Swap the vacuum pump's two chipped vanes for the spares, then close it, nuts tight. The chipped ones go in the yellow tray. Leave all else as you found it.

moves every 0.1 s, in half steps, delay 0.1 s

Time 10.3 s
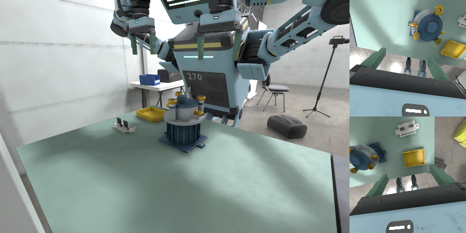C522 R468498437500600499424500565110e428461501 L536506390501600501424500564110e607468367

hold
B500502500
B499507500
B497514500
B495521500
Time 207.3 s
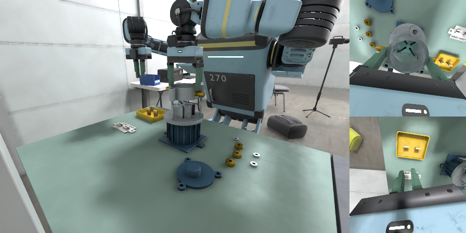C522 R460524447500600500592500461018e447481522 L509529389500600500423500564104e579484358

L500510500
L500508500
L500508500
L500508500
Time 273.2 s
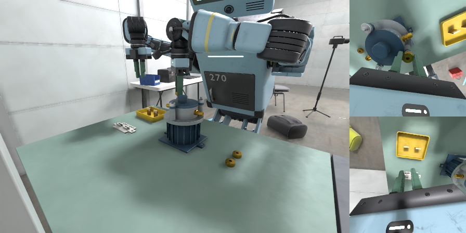C522 R460524447500600500592500461018e447481522 L505537404500600500514500599028e569493363

L500500500499612502500e497504501
L500500500499612502500
L500500500497610501500
L500500500497612501500e500500500
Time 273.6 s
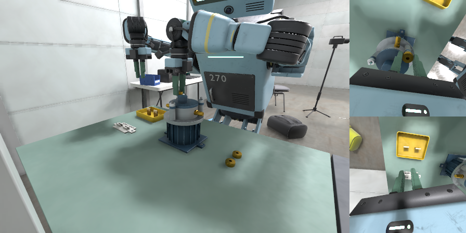C522 R460524447500600500592500461018e447481522 L505537404500600500576500565028e569495363

L500500500499612502500
L500500500500612500500
L500500500497612501500e500502500
L500500500499612502500
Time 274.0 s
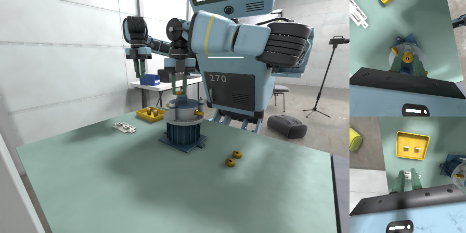C522 R460524447500600500592500461018e447481522 L505537404500600500597500477028e569495363

L500500500500612500500
L500500500500610500500e500502500
L500500500499612502500
L500500500499612502500
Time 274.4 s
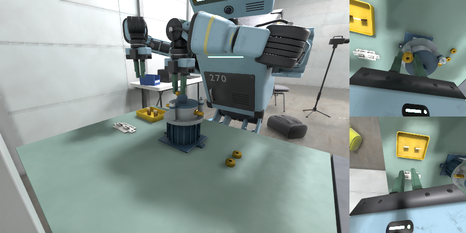C522 R460524447500600500592500461018e447481522 L505537404500600500549500413028e569496363

L500500500499606502500e500500500
L500500500499578502500
L500500500500548500500
L500500500500522500500
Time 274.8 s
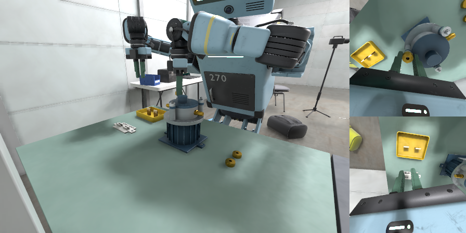C522 R460524447500600500592500461018e447481522 L505537404500600500495500400028e569496363

hold
hold
L500500500500486500510
L500500500500468500500
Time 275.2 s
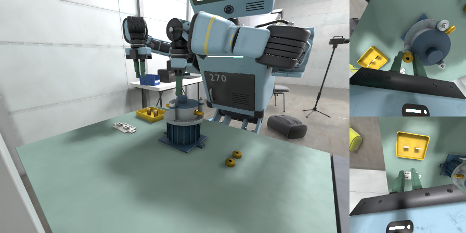C522 R460524447500600500592500461018e447481522 L505537404500600500490500401028e569496363

L500500500500436500500
L500500500500406500500
L500500500500392500500e500492500
L500500500501388498500
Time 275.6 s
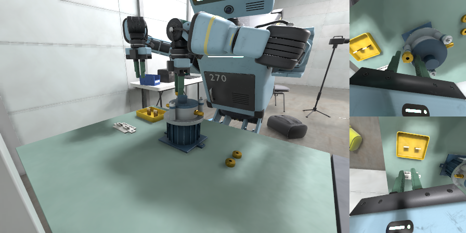C522 R460524447500600500592500461018e447481522 L505538404500600500552500414038e569496363

L500500500503388499500
L500500500502388501500
L501500498500388500500e503492499
L500500500501388498500
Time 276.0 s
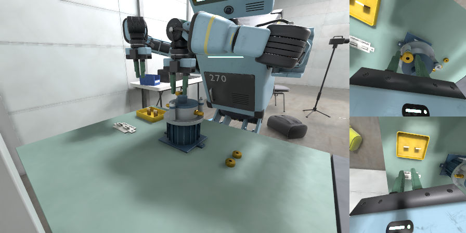C522 R460524447500600500592500461018e447481522 L505537404500600500598500481038e569495363

L500500500500388500500
L500502500500388500500e500494500
L500500500500388500500
L500498500503388499500
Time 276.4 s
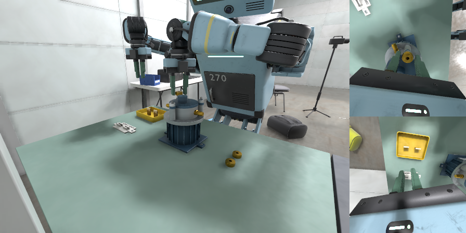C522 R460524447500600500592500461018e447481522 L505538404500600499586500551038e569494363

L500500500503390499500
L500500500502390501500e500494500
L500500500500388500500
L500500500500388500500
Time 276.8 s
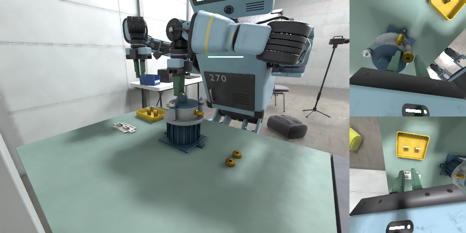C522 R460524447500600500592500461018e447481522 L505537404500600500520500598038e569493363

L500500500501388498500e499492502
L500500500503388499500
L500500500502388501500
L500500500500390500500e503492499
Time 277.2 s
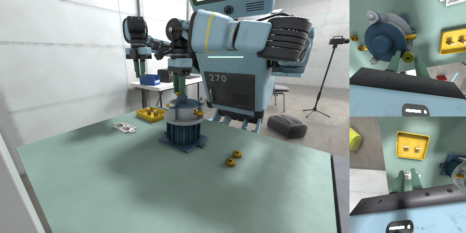C522 R460524447500600500592500461018e447481522 L505537404500600500441500581038e569493363

L500500500500388500500
L499500502502388501500
L500502500502388501500e503490499
L500500500501394498500
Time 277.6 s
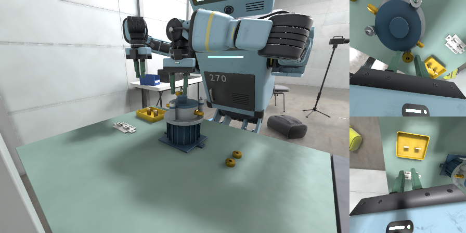C522 R460524447500600500592500461018e447481522 L505538404500600500401500511038e570491363

L500498500500422500500
L500500500500456500484
L500500500500492500500
L500500500500524500500
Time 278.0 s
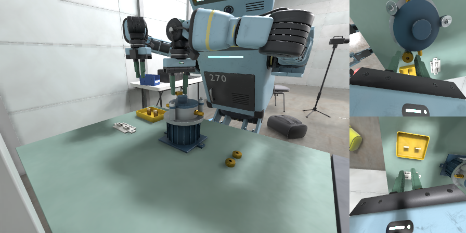C522 R460524447500600500592500461018e447481522 L505537404500600500407500464038e570490363

L500500500500564500500
L500500500500594500500e500502500
L500500500500608500500
L500500500500612500500
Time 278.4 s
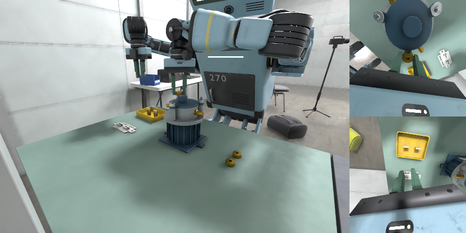C522 R460524447500600500592500461018e447481522 L505537404500600500401500514028e570491363

L500500500499612502500
L500500500499612502500e497504501
L500500500498612499500
L500500500498612499500
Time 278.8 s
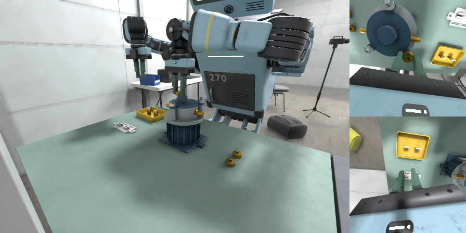C522 R460524447500600500592500461018e447481522 L505538404500600500453500588028e569492363

L500500500499612502500e497504501
L500500500499612502500
L500500500497612501500
L500500500497612501500e496502503
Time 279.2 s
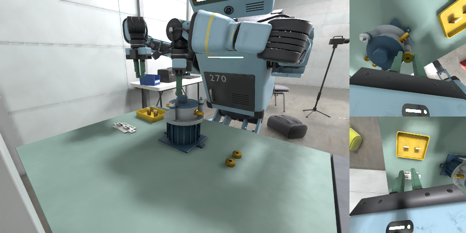C522 R460524447500600500592500461018e447481522 L505538404500600500534500594028e569494363

L500500500498612499500
L500500500500612500500
L500500500499612502500e504502497
L500500500499610502500
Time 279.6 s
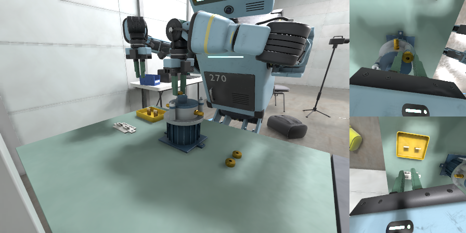C522 R460524447500600500592500461018e447481522 L505538404500600500588500547028e569495363

L500500500497610501500
L500500500497612501500
L500500500499612502500e504500497
L500500500500612500500
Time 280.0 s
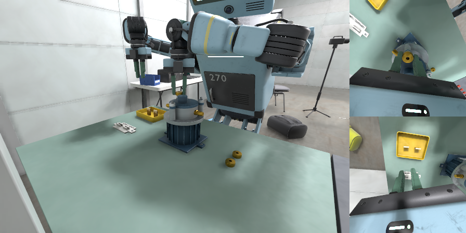C522 R460524447500600500592500461018e447481522 L505538404500600500591500458028e569496363

L500500500500612500500
L500500500499612502500
L500500500499612502500e501502498
L500500500500606500500
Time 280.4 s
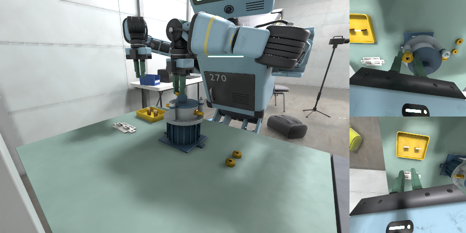C522 R460524447500600500592500461018e447481522 L505538404500600500529500404028e569497363

L500500500498578499500
L500500500500548500500
L500500500500522500500
hold
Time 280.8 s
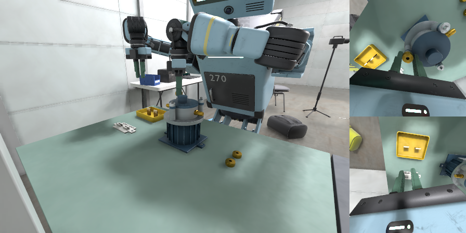C522 R460524447500600500592500461018e447481522 L505538404500600500489500401028e569497363

hold
L500500500500486500510
L500500500500468500509e503490499
L500500500500436500500
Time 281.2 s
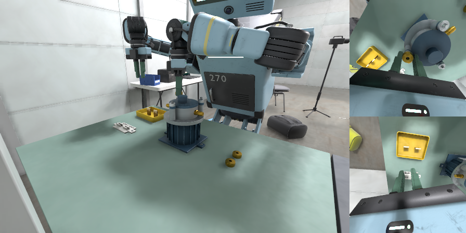C522 R460524447500600500592500461018e447481522 L505538404500600500500500400037e569496363

L500500500500406500500
L500502500500392500500
L500500500500388500500
L500500500502388501500e504494497
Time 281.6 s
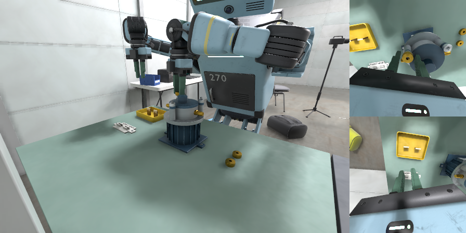C522 R460524447500600500592500461018e447481522 L505538404500600500560500420037e569496363

L500500500502388501500
L501500498501388498500
L500500500501388498500
L500500500500388500500e500494500
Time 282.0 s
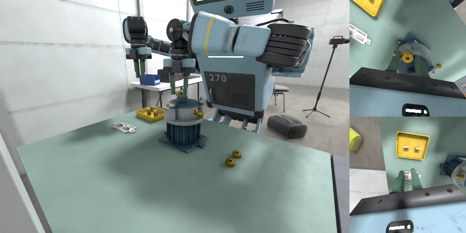C522 R460524447500600500592500461018e447481522 L505538404500600500600500491037e569496363

L500500500502388501500
L500500500502390501500
L500500500502390501500e499490502
L500500500501388498500
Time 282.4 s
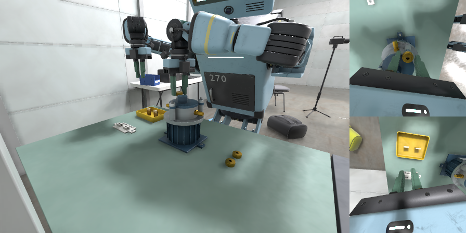C522 R460524447500600500592500461018e447481522 L505538404500600500574500567037e569494363

L500498500501388498500
L500502500503388499500
L500500500502388501500e500492500
L500500500500388500500
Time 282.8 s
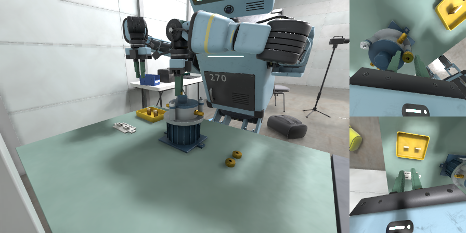C522 R460524447500600500592500461018e447481522 L505538404500600500499500600037e569493363

L500500500500388500500
L499500502502388501500
L500500500502390501500e503490499
L500500500501390498500
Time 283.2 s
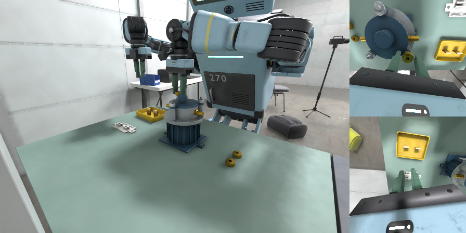C522 R460524447500600500592500461018e447481522 L505538404500600500426500567037e570492363

L500498500501388498500
L502500501502388501500
L500500500502394501500
L500500500500420500500e503492499
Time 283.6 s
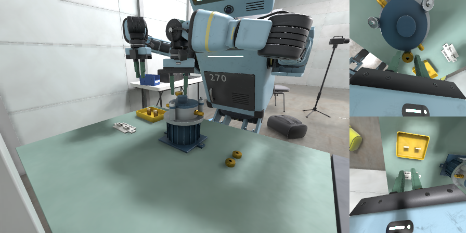C522 R460524447500600500592500461018e447481522 L505538404500600500402500481037e570491363

L500500500500454500485
L500500500500492500500
L500500500500526500500
L500500500500564500500
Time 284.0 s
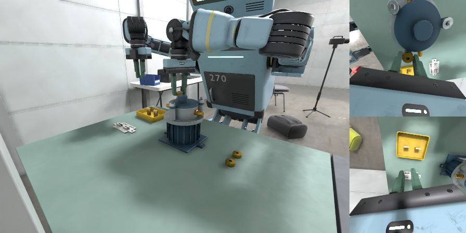C522 R460524447500600500592500461018e447481522 L505538404500600500406500467028e570491363

L500500500500596500500e500502500
L500500500498610499500
L500500500498612499500
L500500500500612500500
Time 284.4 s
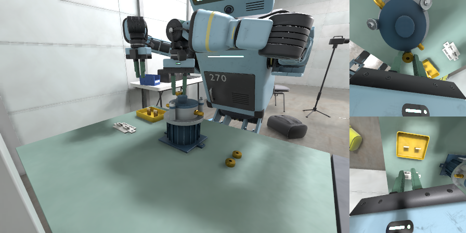C522 R460524447500600500592500461018e447481522 L505538404500600500406500535028e569492363

L500500500500612500500e497504501
L500500500499610502500
L500500500499610502500
L500500500498612499500e500504500
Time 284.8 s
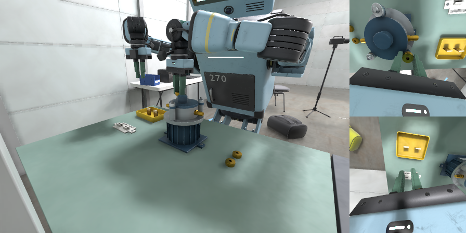C522 R460524447500600500592500461018e447481522 L505538404500600500472500596028e569494363

L500500500498612499500
L500500500497612501500
L500500500497612501500e500502500
L500500500497612501500
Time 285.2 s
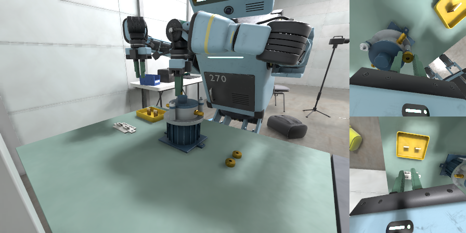C522 R460524447500600500592500461018e447481522 L505538404500600500553500585028e569495363

L500500500499612502500
L500500500499612502500e500500500
L500500500497612501500
L500500500497612501500
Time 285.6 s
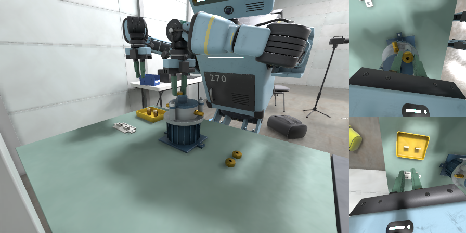C522 R460524447500600500592500461018e447481522 L505538404500600500596500528028e569495363

L500500500499612502500
L500500500500612500500e500498500
L500500500499612502500
L500500500499612502500
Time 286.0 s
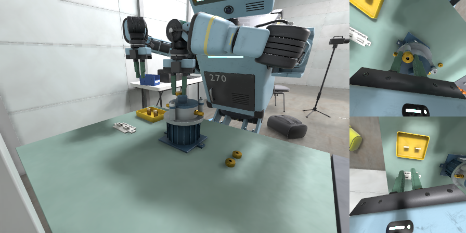C522 R460524447500600500592500461018e447481522 L505538404500600500580500440028e569496363

L500500500500610500500
L500500500500610500500e500500500
L500500500499606502500
L500500500499580502500
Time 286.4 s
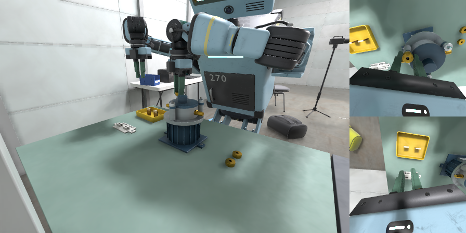C522 R460524447500600500592500461018e447481522 L505538404500600500520500402028e569497363

L500500500498548499500
L500500500498522499500
hold
hold
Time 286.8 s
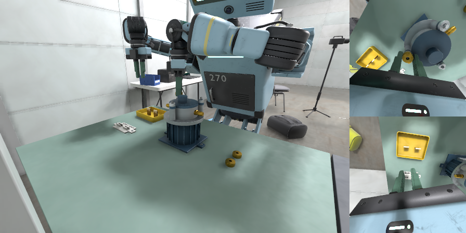C522 R460524447500600500592500461018e447481522 L505538404500600500489500401028e569497363

L500500500500486500510
L500500500500468500509
L500500500500438500500
L500500500500410500500e500492500
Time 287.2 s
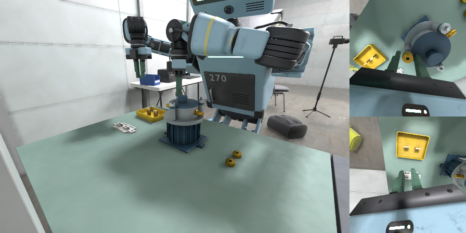C522 R460524447500600500592500461018e447481522 L505538404500600500505500400037e569497363

L500500500500398500500
L500500500500396500500
L500500500500394500500
L500500500502394501500e500494500
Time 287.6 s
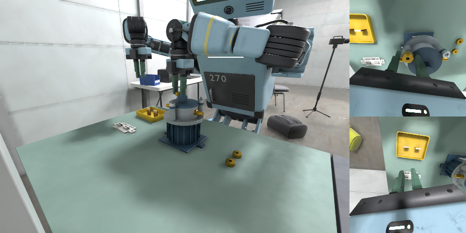C522 R460524447500600500592500461018e447481522 L505538404500600500572500431037e569496363

L500500500502396501500
L501500498500396500500
L500500500501394498500
L500500500503394499500e503494499
